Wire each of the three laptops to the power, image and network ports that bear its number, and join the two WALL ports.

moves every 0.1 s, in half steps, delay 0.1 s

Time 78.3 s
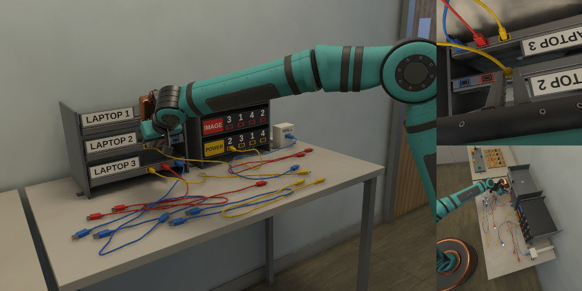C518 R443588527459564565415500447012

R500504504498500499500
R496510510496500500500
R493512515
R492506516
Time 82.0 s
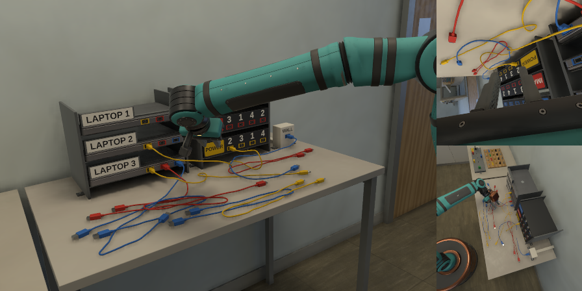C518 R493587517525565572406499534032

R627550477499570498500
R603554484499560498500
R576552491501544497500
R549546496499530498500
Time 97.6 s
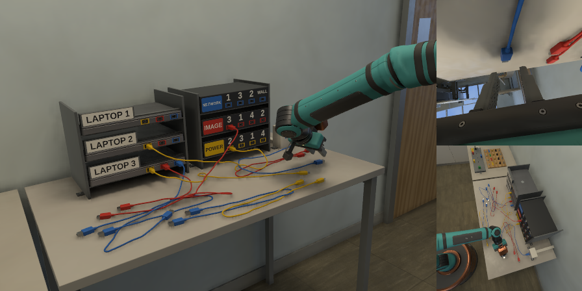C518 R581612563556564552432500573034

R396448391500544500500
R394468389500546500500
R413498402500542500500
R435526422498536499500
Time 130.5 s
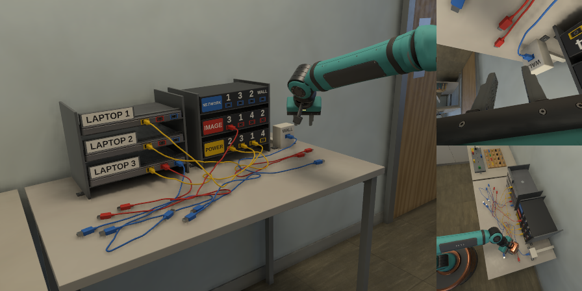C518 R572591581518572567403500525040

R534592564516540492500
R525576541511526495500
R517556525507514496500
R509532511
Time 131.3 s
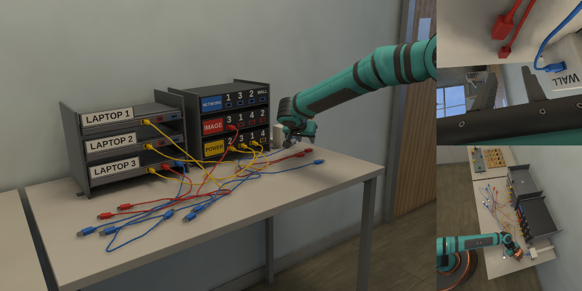C518 R579611595539564567414500551040

R506514510498498501497
R512530521498496501497
R515544526
R512546521
R509538511
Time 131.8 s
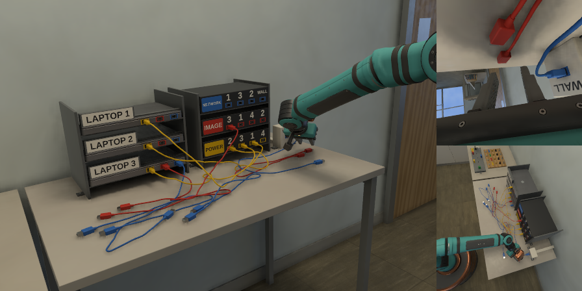C518 R580615597538564567413500550037

R505530504
R503518501500500500500
R502508499500500500463
hold
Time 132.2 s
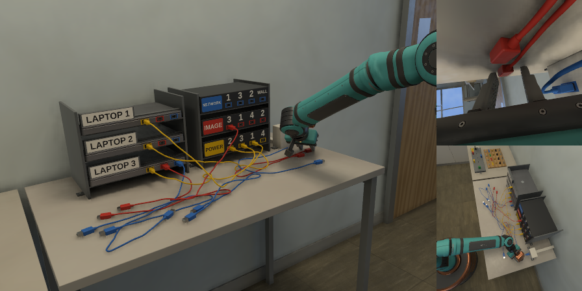C518 R581621599538564567413500549037

hold
hold
hold
R501488497
R501478497
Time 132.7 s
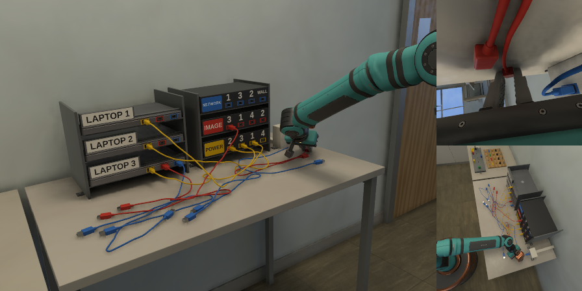C518 R581621599538564567413500549016

R501460497
R502448499
R500448500
R502456499
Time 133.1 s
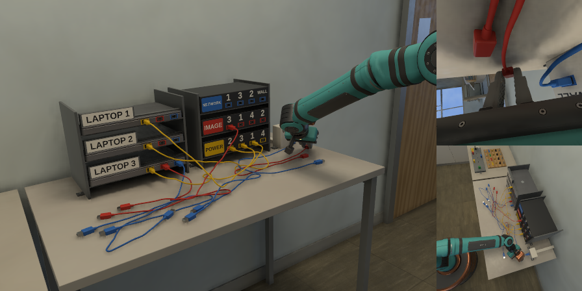C518 R581617599538564567413500549016

R502472499
hold
hold
hold
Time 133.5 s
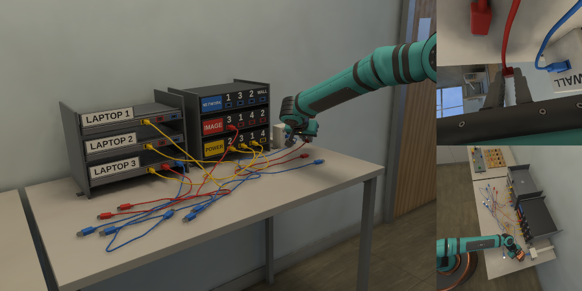C518 R581611599538564567413500549016

hold
R498482497500496500500
R493464495500490500500
R479436487500474500500
R461418478500458500500
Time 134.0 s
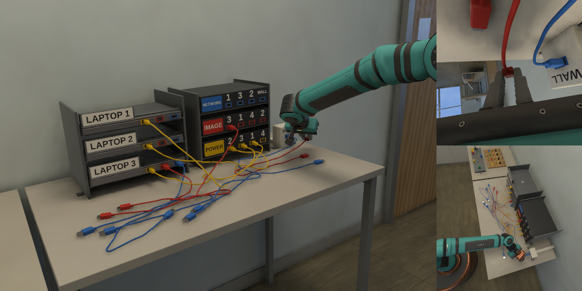C518 R580608599536564568412500547016

R440408465500438500500
R423406457503426501500
R412414452503420501500
R407426451502420502500
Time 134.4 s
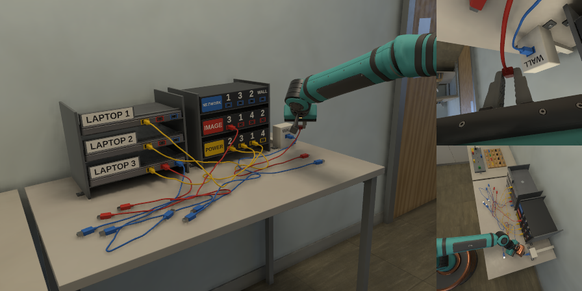C518 R570595594513564575401501517016

R407440456502422502500
R410452464502426502500
R416464475502434502500
R423478488502442502500
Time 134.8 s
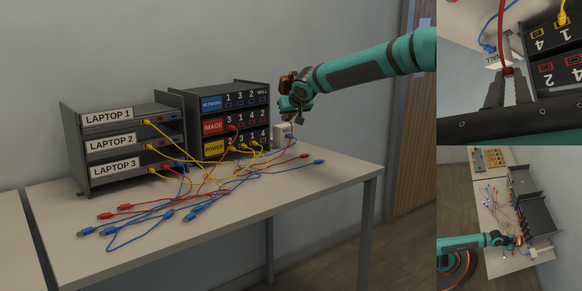C518 R556586587481564575403501475016

R435494501502452501500
R445506513502462501500
R458514518500474500500
R472514519499484502500
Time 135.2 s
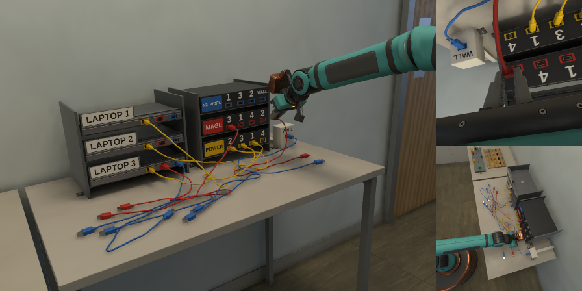C518 R545585587462563568413501451016

R483510513
hold
hold
hold
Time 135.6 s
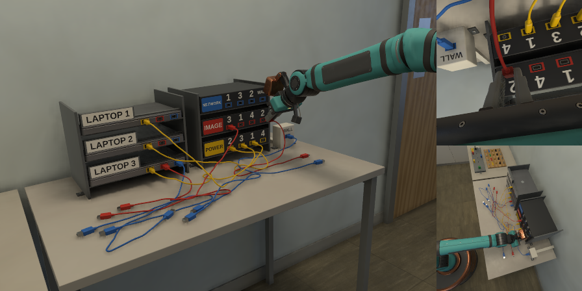C518 R542587589459563565416500446016

hold
R498504503497500498500
R495510508493500496500
R492512512
R491508513
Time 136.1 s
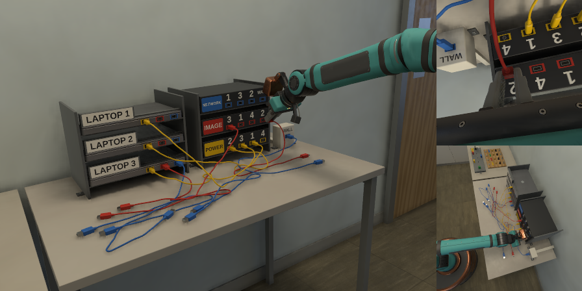C518 R542588590459565564416500446016

R490500515
R490496515
R489496517
R489498517
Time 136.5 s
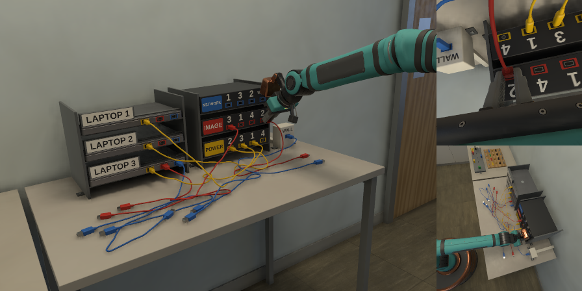C518 R540588593460566563416500446016

R487498520
R484500525
R485500524
R488500519
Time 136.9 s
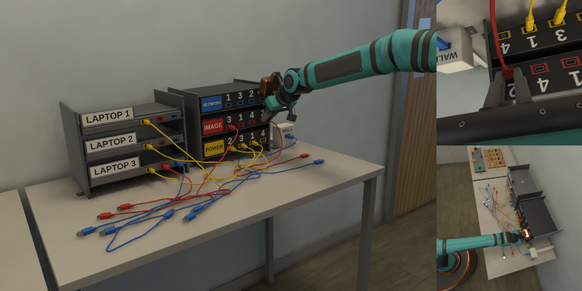C518 R539588594461568562416500446016

R495498508
R499498502
R501498498
R502498497
R502498497
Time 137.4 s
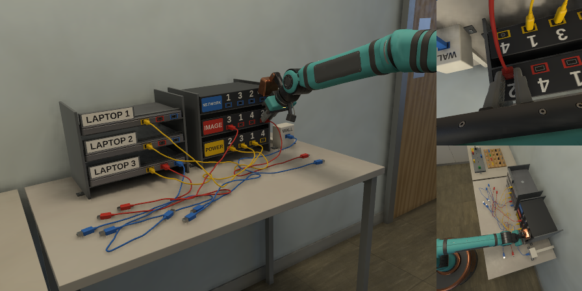C518 R539588595460567563416500446016

hold
hold
R501498498500500500512
hold
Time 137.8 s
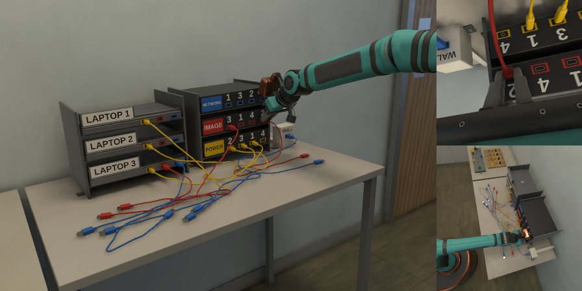C518 R539588595460566564416500446016

hold
hold
R505490492
R511480483
R523462467498504499506
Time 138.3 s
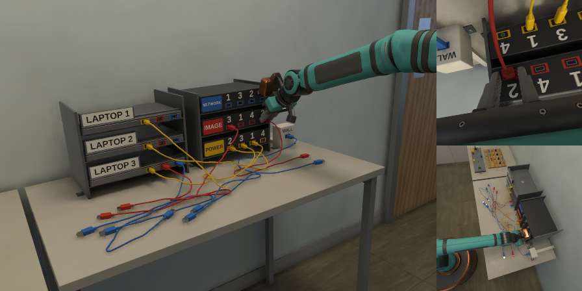C518 R539588594460566563416500446028

R538446448498508499500
R556440427497518498500
R574448410492528498500
R587474400489540496500
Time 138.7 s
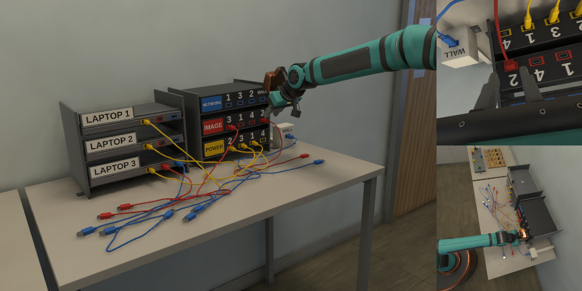C518 R544582588463567564414500449034

R593506402485550494500
R591536410486554493500
R583556423485556494500
R569562437485550495500
